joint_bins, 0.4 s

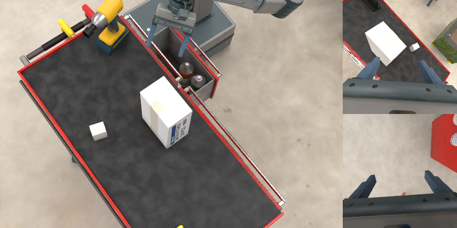R joints 48 0 68 0 -116 0, 724 -239 1085, 0 0 -100, 0 100 0, 110. L joints 26 80 114 61 -93 -114, 530 581 1368, 56 30 -77, 67 -72 20, 88. Torso joints 917. Camera 918 1101 2578, -22 -26 -94, -82 58 3

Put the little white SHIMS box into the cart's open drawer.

128 128 129 128 128 128 255 158 58 98 67 115 102 179 128
